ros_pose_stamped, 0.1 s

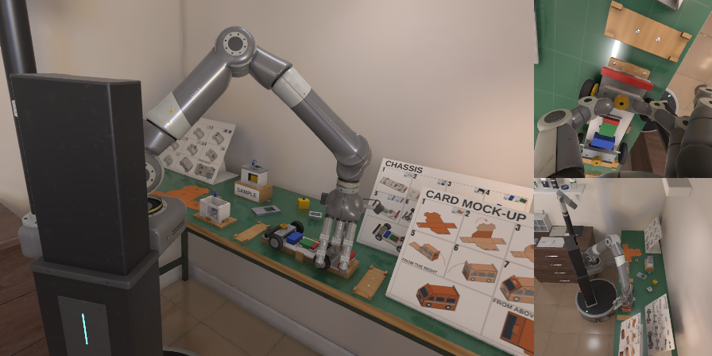R 205 -528 65, 0 1 -100, -99 16 0, 28, tips 0 -27 158, 30 118 163, 0 24 161, -30 115 165. Base. Camera -641 -450 539, 93 15 -33, 19 -98 7
pose: {position: {x: 0.2054, y: -0.5280, z: 0.0647}, orientation: {x: -0.647, y: 0.762, z: 0.003, w: 0.002}}
gripper: {position: 0.0281}
thumb: {thumb_x: 0.0000, thumb_y: -0.0270, thumb_z: 0.1582}
index: {index_x: 0.0303, index_y: 0.1177, index_z: 0.1628}
middle: {middle_x: 0.0000, middle_y: 0.0244, middle_z: 0.1608}
ring: {ring_x: -0.0303, ring_y: 0.1151, ring_z: 0.1645}
base: {forward: 0.0000, left: 0.0000, turn_left: 0.000}

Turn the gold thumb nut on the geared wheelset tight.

pose: {position: {x: 0.2052, y: -0.5291, z: 0.0656}, orientation: {x: -0.799, y: 0.601, z: 0.004, w: 0.002}}
gripper: {position: 0.0278}
thumb: {thumb_x: 0.0000, thumb_y: -0.0268, thumb_z: 0.1584}
index: {index_x: 0.0303, index_y: 0.1234, index_z: 0.1581}
middle: {middle_x: 0.0000, middle_y: 0.0244, middle_z: 0.1598}
ring: {ring_x: -0.0303, ring_y: 0.1241, ring_z: 0.1575}
base: {forward: 0.0000, left: -0.0001, turn_left: 0.000}
